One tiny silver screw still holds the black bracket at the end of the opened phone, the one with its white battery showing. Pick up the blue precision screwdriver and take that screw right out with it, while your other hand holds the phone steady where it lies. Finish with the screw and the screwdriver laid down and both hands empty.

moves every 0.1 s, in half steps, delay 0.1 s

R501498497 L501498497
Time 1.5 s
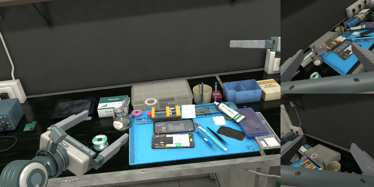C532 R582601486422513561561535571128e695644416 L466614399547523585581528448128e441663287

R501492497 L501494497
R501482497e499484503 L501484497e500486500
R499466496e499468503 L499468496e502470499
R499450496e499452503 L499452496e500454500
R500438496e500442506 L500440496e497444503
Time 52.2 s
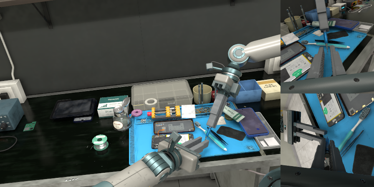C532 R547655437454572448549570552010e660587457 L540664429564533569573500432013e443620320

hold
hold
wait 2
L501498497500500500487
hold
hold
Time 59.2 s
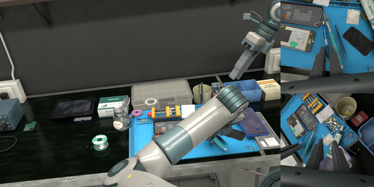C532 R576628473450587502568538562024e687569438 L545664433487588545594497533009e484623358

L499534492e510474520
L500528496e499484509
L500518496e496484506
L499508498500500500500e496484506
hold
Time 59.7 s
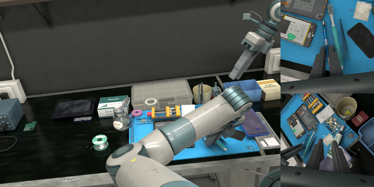C532 R576628473450587502568538562024e687568438 L545670432484590540592500538009e484619361

hold
hold
L501498497500500500510
L501498497500500500508
hold
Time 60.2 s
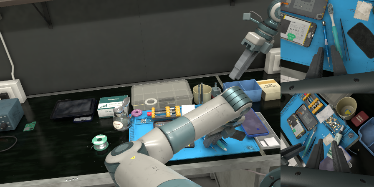C532 R576628473450587502568538562024e687568438 L545670432484590540592500538017e484618361

L499498498
L501494497
L502490495
L504472488e495476510
L507450478e488448519
L512426470e483418528
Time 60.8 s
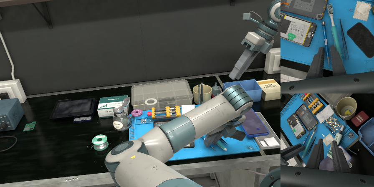C532 R576628473450587502568538562024e687569438 L546667431484590540592500538017e483614363

L516406462e484400532
L516408462e488394530
L512426468e491412522
L507452478
hold
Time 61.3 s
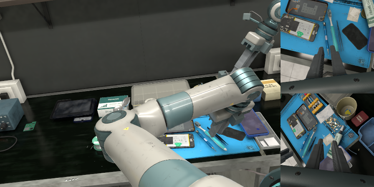C532 R576628473450587502568538562024e687569438 L548650424484590540592500538017e480595368

hold
hold
hold
hold
hold
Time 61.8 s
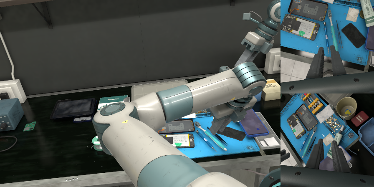C532 R576628473450587502568538562024e687569438 L549648424484590540592500538017e480594368

hold
hold
hold
hold
hold
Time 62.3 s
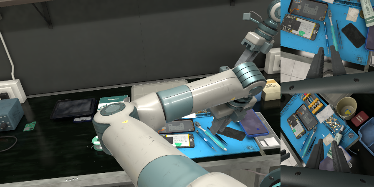C532 R576628473450587502568538562024e687569438 L549648424484590540592500538017e480594368

done
